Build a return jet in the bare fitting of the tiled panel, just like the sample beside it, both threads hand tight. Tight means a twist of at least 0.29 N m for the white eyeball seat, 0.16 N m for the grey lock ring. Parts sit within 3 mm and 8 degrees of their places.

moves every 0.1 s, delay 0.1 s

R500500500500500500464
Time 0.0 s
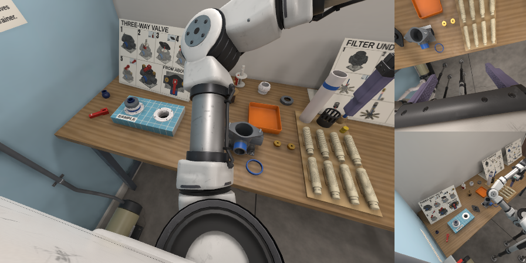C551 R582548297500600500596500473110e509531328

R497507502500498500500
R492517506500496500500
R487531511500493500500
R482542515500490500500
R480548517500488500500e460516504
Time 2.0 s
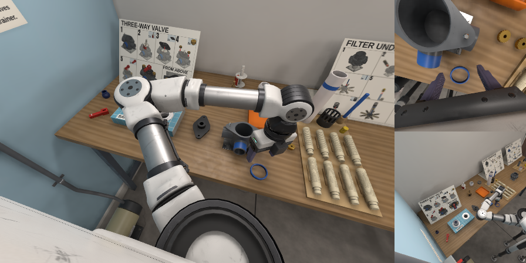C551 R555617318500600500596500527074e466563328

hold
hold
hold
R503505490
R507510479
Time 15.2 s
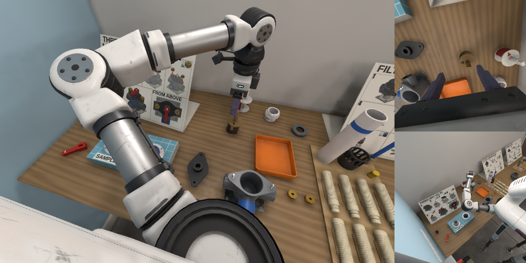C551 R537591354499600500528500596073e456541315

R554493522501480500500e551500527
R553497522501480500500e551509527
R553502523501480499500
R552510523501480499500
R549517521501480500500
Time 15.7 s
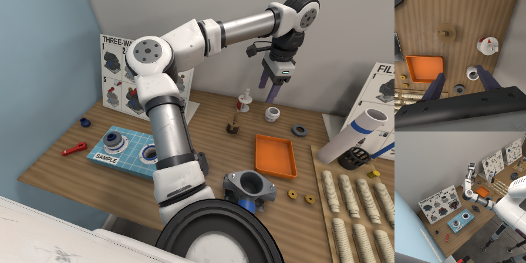C551 R564588365500600499492501600073e482542329

R540526518500482500500
R531531515500485499500
R519533510501491499500
R511531506
R504525503
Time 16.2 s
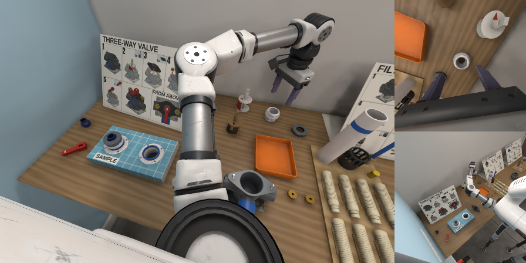C551 R583601374500600499465501594073e502547335

R501518502
R500510501
hold
hold
hold
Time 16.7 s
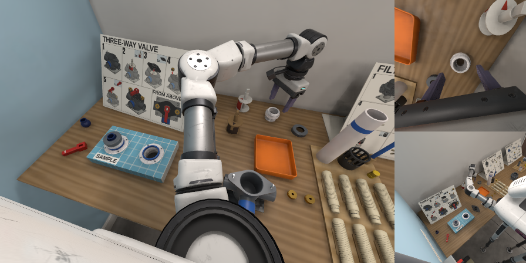C551 R584609374500600500465500594073e502551336

R498512500
R496524501
R497530501
R499525500
R500519500
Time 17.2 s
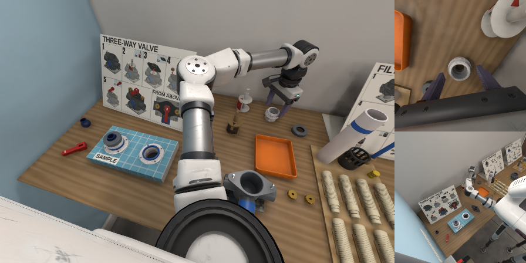C551 R583618375500600500465500594073e501555337

R500512500
R500506500
R500502500
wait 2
R500500500500499500475
hold
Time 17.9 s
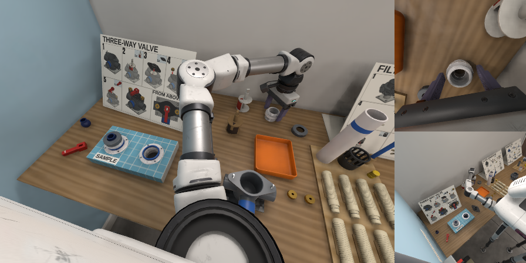C551 R583623375500600500465500594073e501557338

R500500500500500500500
hold
hold
hold
hold
hold
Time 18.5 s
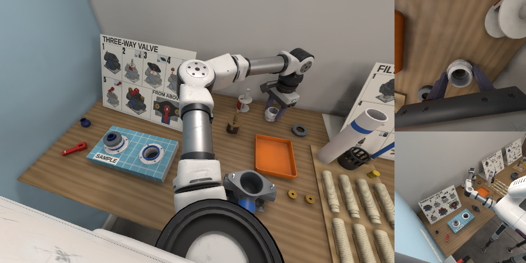C551 R583623375500600500464500593057e501557338

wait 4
R500491500
R500481500
R498466499
R494456497500498500500
R487449494500487500500
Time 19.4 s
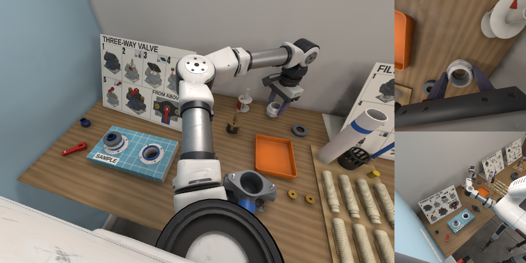C551 R583616374500600500464500593057e500554337

R479448490499475500500
R469454486499464500500e472474487
R461462482499458501500e463483487
R453472480499455501500e456486484
R449480478499454501500e452494483
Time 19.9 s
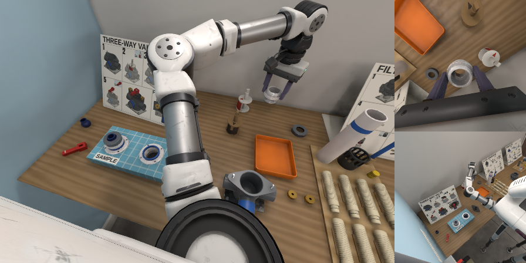C551 R569590368500600500421500561057e489542331

R446488477500454500500e448496478
R446493477500455500500e448496474
R445498477499455500500e449502473
R445501476499454500500e451502469
R445505476499454500500e452499463
